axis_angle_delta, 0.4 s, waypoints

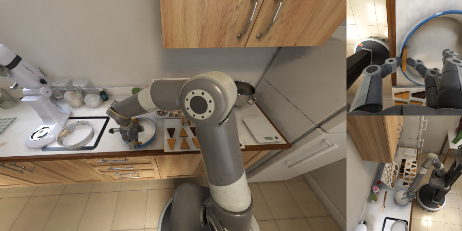R 335 465 62, 4 1 -100, 97 24 4, 10, tips 0 -18 175, 30 103 173, 0 15 178, -30 94 176. Base. Head 11 47. Camera 18 172 695, 67 13 -73, 18 -98 0

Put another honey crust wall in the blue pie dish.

position: 0.0 0.0 0.0; gripper: 1.9; thumb: 0.0 -0.4 0.0; index: 0.0 0.3 -0.1; middle: 0.0 0.5 0.0; ring: 0.0 0.6 -0.3
base: 0.0 0.0 0.0
head: -0.1 0.0
